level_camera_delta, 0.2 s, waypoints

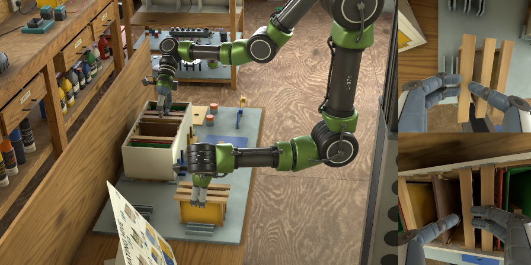R -171 945 1795, -15 97 -18, 15 20 97, 19, tips 0 -19 129, 12 18 131, -12 18 131. L -37 980 1337, -11 98 19, 19 -16 97, 11, tips 0 14 128, 12 -13 130, -12 -14 130. Base. Camera 1089, -2 49 87, 100 4 0

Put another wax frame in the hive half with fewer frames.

R500497499t500500500i500499500m500500500 L500463500500500500489t500496498i500502499m500503499 B500500500
